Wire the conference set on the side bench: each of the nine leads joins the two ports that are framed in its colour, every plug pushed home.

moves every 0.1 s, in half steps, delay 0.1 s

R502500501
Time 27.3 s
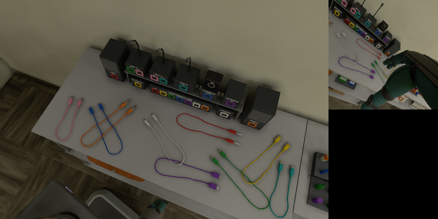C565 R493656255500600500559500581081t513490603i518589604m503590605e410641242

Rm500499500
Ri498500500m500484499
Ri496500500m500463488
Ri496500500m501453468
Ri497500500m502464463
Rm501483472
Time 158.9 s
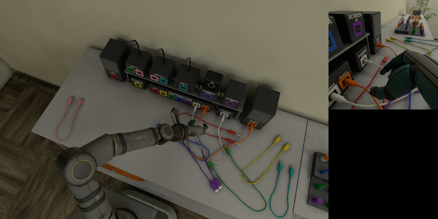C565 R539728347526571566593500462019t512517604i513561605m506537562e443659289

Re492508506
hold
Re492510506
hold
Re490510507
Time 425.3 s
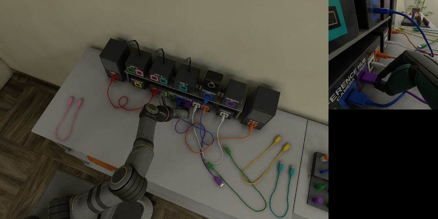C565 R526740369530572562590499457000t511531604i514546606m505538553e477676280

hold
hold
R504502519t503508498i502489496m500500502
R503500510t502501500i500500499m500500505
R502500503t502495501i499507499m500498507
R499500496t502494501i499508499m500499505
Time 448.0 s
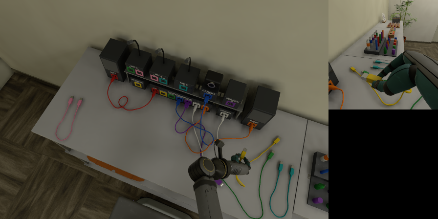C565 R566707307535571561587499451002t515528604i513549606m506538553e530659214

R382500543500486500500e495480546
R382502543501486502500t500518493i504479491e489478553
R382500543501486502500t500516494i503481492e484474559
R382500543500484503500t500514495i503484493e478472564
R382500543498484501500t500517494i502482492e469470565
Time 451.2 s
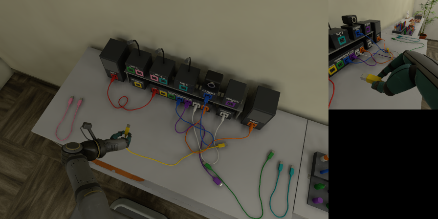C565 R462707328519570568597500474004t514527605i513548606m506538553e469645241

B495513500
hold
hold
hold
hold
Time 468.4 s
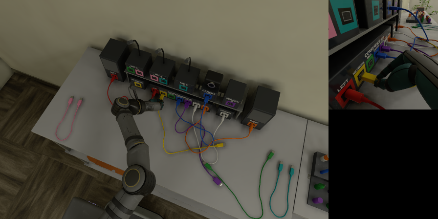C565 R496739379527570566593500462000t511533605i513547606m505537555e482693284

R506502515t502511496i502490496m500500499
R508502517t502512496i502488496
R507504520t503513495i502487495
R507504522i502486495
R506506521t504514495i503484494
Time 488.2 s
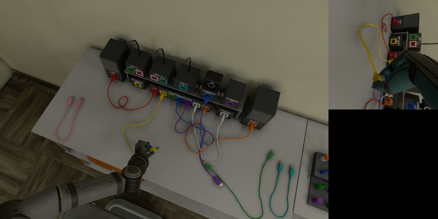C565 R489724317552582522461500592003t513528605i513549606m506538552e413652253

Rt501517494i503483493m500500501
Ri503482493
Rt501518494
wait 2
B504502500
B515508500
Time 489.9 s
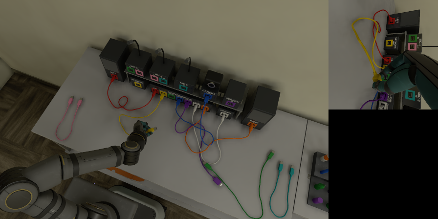C565 R487724338552582522461500592003t513528605i513549606m506538553e411652273

R488506524500488500500
R476514548500476500500
R464518569498468501500
R456520585500460503500
R451522591501456502500t501521492i504479491
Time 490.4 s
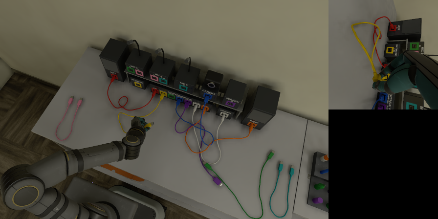C565 R481727347548583529448501585003t513528605i513549606m506538553e418649276

R449522595501454502500t502524490i505476489e533518561
R450522597500454500500t502526488i505473486e515534574
R452524596498454501500t504529486i506470484e509548583
R454528596500454503500t505531485i507468482
R464530596501456502500t507532484i507467481
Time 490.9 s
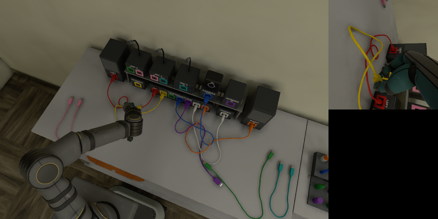C565 R470732369535583544421501562001t509529604i514549606m506538553e423656292

R474532596501458502500
R489528586500466500500t511532483
R499524573498476501500
R507516550
R508508531501494502500
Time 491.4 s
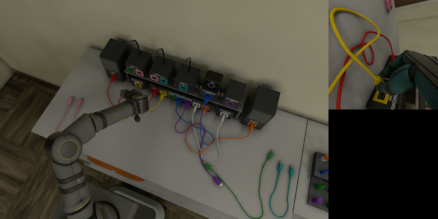C565 R465738389522584550408500539001t506529604i514547606m506538553e430669306

R505502514t514533484i507469482
Rt514527488i505475487m500500499
Rt513519493i503482492
Rt512518494i502485494
hold
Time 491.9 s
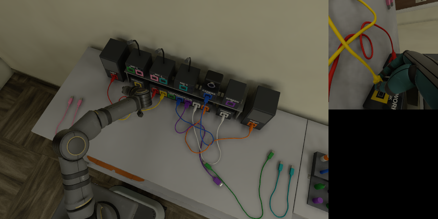C565 R466739392520583551407499537002t512528605i514548606m506538552e431671307

Rt504518494
Rt500518494
hold
R502498499t498517494i503483493
hold
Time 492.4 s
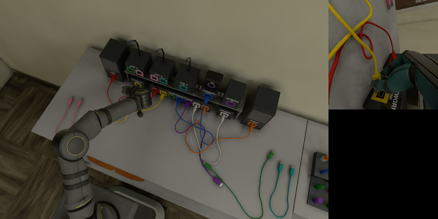C565 R466739392520583551407499537002t517528605i513549606m506538552e431671307

hold
R501498502500494497500
R503498500499488496500
R504498502501484494500t498517494i503482493e504514509
R504500502502484496500
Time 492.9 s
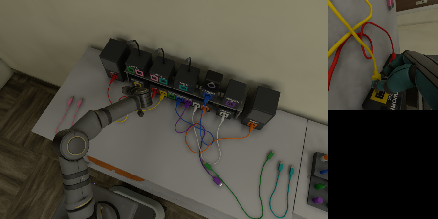C565 R466738392519583552406501533002t516528605i513549606m506538552e432671308

R504500502502484496500
R504498502499484496500
R502498503499482496500
R502500503501484494500
R504500502500488497500
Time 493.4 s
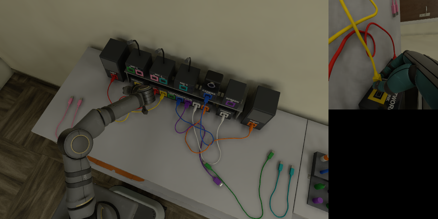C565 R466738393515582555402505521002t513528605i513549606m506538552e434674310

R503498500
hold
hold
R502500499502508503500
R502500499504514505500
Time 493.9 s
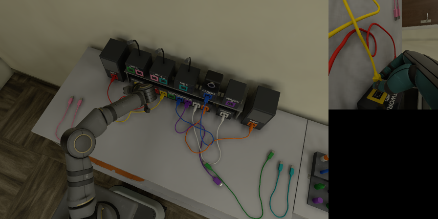C565 R466738393514582555402506517002t513528605i513549606m506538552e435674310

R502500499505520506500
R502500499505520506500
R500500497505520506500
R502502496504520505500
R502500499502514503500
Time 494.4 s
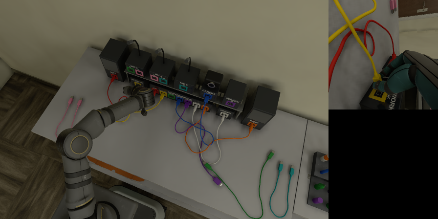C565 R467739393519581556405500531002t512528605i513549606m506538552e433671308

R502500499
hold
hold
R500500500501504502500
R501500502500506503500t502515495i503483494
R501500504i503484494
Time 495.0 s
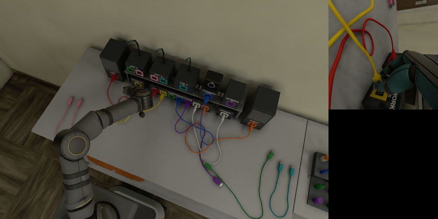C565 R467739392521581555407499537002t512528605i513549606m506538552e432671307

R502500506t501514495i502484494
R505500506t502514496
R506500508i501485494
R505498506t503514496
R503498508i502486495
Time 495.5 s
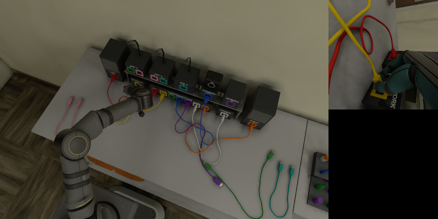C565 R467739394521581555408498538003t511527605i513548606m506538552e433672308

hold
hold
Rt502516495m500500501
R503500500t503518494i503483494
Rt503520492i504481492
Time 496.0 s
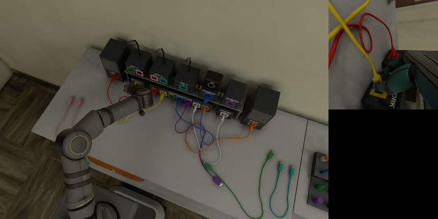C565 R467739395521581555407498538003t512528605i513549606m506538553e433672308

R503500500502502499500t504525490i505476489
R501500502501506502500t504528487i506473486
R502498503501508504500t504529486i506472485
R504500505500504503500
R506500505500498500500
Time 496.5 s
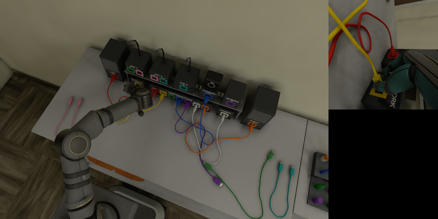C565 R467739395521581554409496541002t512528605i513548606m506538553e433672308

R508500507500494500500
R509500508500492500500
R510500510500492500500
R510502510
R510500510
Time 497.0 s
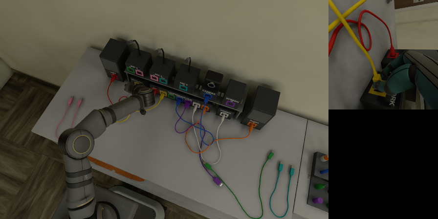C565 R468739396518581555407497536002t513528605i513548606m506538553e435673309

R508500511
R508502511
R507502510
hold
hold
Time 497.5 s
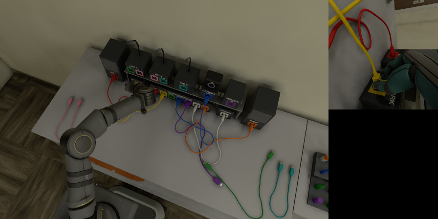C565 R468739396518581555407497536002t514529605i514548606m506538553e436674310

R505500504
R503500500t502522491i504478490
Rt500508498i501492498e494504502
Rt500499500i500501500
Ri500501500
R502500503t501498500i500501500
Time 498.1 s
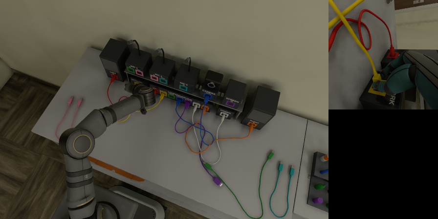C565 R468739396518581555407497536004t513527605i513550607m506538553e435674310

Rt500498500i500501500
Rt500495500i500505499m500500501
Rt499495499i499507498m500501503
Rt499497500i499505499m500499505
Rt499500500i499502500m500499503
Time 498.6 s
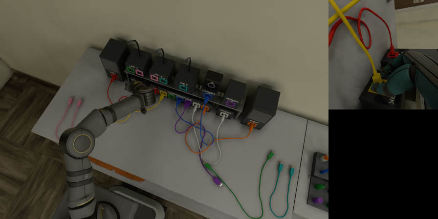C565 R468739397519581555407497536012t513522605i513556605m506538555e435674310

Ri500499500m499499505
Rm499500504
Rm500500504
Rm500500502
Rm500500502
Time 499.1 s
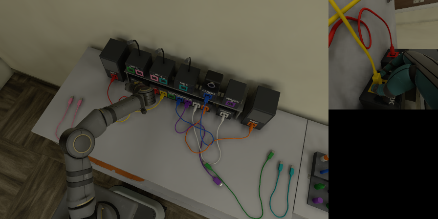C565 R468739397519581555407497536011t513523605i513556605m505537562e435674310

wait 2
R500500493
R498500487497500500500
R494500482496502498500
R492500483496502498500
R492500483496502498500
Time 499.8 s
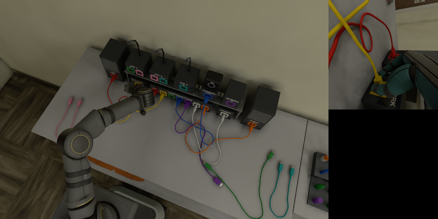C565 R467739394520582554407498537011t513523605i513556605m505537562e433673309

R494500482496502498500
hold
hold
hold
Rt500504500i500498500
Rt500506499i500496500
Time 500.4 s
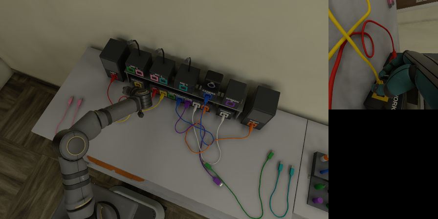C565 R466739392521583552407500538011t513523605i513556605m505537562e431671307

Ri500496500
Rt500505500i500496500
Ri500495500
Rt500503500
Rt500501500i501495500
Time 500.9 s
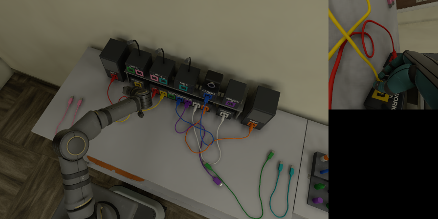C565 R467739392521583552407500538001t513529605i513550605m505537562e431671307

Rt500499500i501495500
Rt500499500i501495500
Rt500503499i500498499
Rt501509497i501495497m500500498
Rt501510497i501495497m500500497
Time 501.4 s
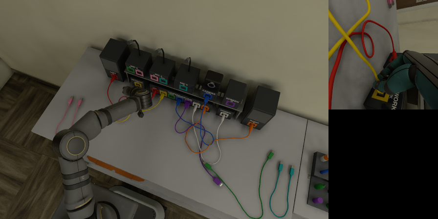C565 R466739392521583552407500538000t513529605i514546606m505537562e431671307

Ri501493498
Rm500500497
hold
Ri501492497m500500497
Rt501509498
Rt501509497i502491496m500500497
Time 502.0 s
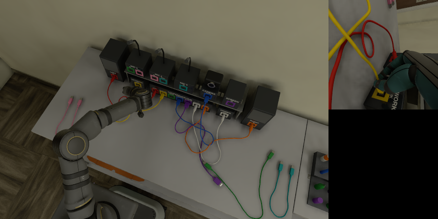C565 R466739392521583552407500538000t513531604i514546605m505537557e431671307

R503500500t501510497
R504500505m500500498
R504502509i501490497m500500498
R507502512t501510497
R508502514t500512496i501489496m500501498
R513500518t500513495i502487494
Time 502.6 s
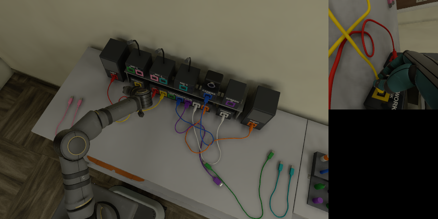C565 R466740392521583552407500537000t514531604i514545606m505537554e432672308

R514500519t500514495i502487494
R514500519
hold
hold
R510502510502502499500
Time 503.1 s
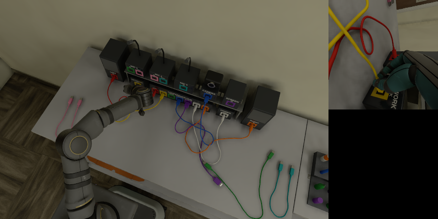C565 R467739394521583552407500537000t515532604i516545605m505538553e433673309

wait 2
R511502514
R512502516
R513502518
R516504518
R516504518
R515504516
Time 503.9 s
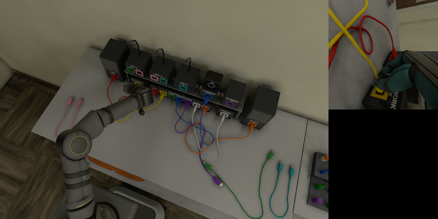C565 R467739394520583552407500537000t516532604i516545605m505538553e433673309

R510502510t498509497i500491497m500499502
R505502504t497500499i499500499m500498506
R500502497t497494500i498507500m500499506
R497500492t496493500i497508500m500499507
R497498492t496493500i497509500m500500505
R497498492t498496500i498505500m500500502
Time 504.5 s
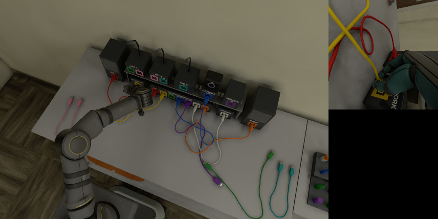C565 R467739393521583552407500538005t513527604i514552605m505536560e432671308

R500498493t500499500i499501500m500501501
Rt501497500i500503500
R499492496t501496500i500504500m500500501
R497488492i500503500
R495478484t500494500i500505500e486486488
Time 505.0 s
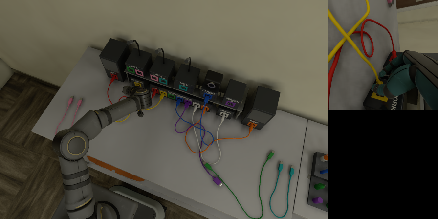C565 R466739392521582552407500538013t513522604i513557605m505537562e431670307

R491468472
R484460455
R477456440
R476462441
R481470452
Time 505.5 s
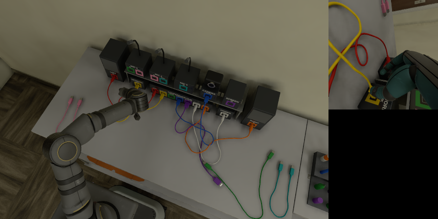C565 R463731383522582553408500538019t513517604i513561605m505536562e426661298

R490484473
hold
hold
hold
B499500500
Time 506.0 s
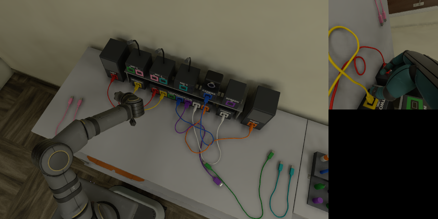C565 R461728379521582552407500538019t513517604i513561605m505536562e426658295

B490500500
R502498499 B475500500
B463500500
B460500500
B468500500
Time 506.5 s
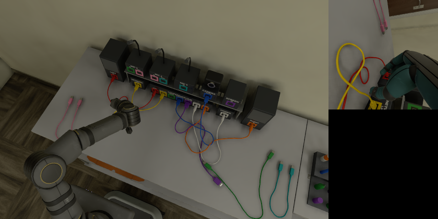C565 R456728366521582552407500538019t513517604i513561605m505536562e421658282

B484500500
hold
hold
hold
hold
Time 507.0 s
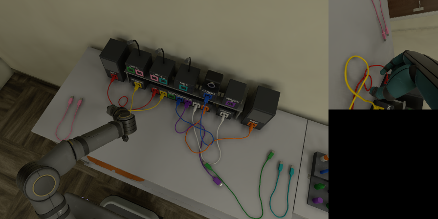C565 R454728363521583552407500538019t513517604i513561605m505536562e419658279

hold
hold
R509498496498504501500
R517498490494510502500
R533498478488520507500
R545498469484528509500
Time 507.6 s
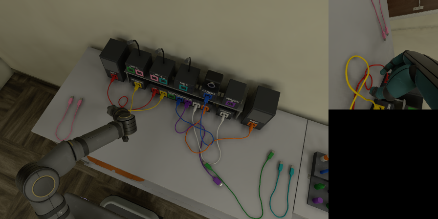C565 R456728361523584550409500541019t513517604i513562605m505536562e420657278

R557496463481534512500
R560496460480536513500
R565496459479538516500e509502506
R563498458480538517500e510504510
R563498458480538517500e513506510
